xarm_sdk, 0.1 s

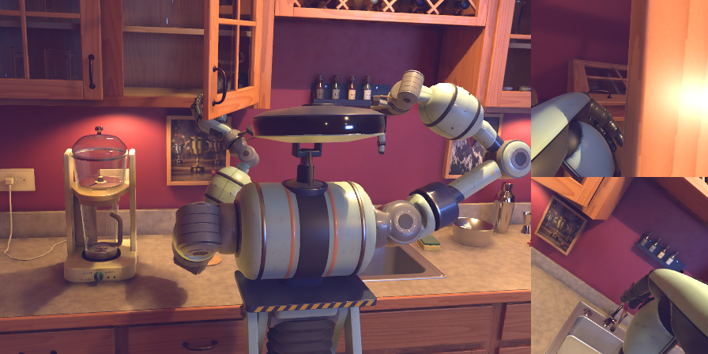R 303 -258 1443, 30 0 -96, 96 0 30, 96, tips 15 -12 123, 21 106 124, 4 106 125, -13 107 122. L 576 162 1514, 70 0 72, 1 -100 -1, 31, tips 16 -23 124, 21 -70 125, 4 -69 125, -13 -70 121. Camera -1094 326 1709, 95 -20 -25, -19 -98 4
right.set_servo_cartesian([302.8, -258.2, 1443.1, 162.8, 0.1, 89.8])
right.set_gripper_position(850)
right.move_thumb(14.9, -12.0, 123.1)
right.move_index(21.1, 105.6, 124.2)
right.move_middle(3.9, 106.3, 125.3)
right.move_ring(-12.5, 106.7, 121.6)
left.set_servo_cartesian([575.8, 161.6, 1513.5, -1.1, -44.0, -178.7])
left.set_gripper_position(276)
left.move_thumb(16.2, -23.3, 124.4)
left.move_index(20.8, -69.6, 125.3)
left.move_middle(4.0, -69.4, 125.0)
left.move_ring(-12.6, -70.4, 121.4)

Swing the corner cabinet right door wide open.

right.set_servo_cartesian([302.9, -258.5, 1442.7, 162.8, 0.1, 89.8])
left.set_servo_cartesian([551.9, 129.2, 1514.4, -1.0, -44.1, -182.2])
left.set_gripper_position(279)
left.move_thumb(14.9, -23.4, 124.5)
left.move_index(20.8, -69.5, 125.5)
left.move_middle(4.3, -68.8, 125.2)
left.move_ring(-12.6, -70.3, 121.3)
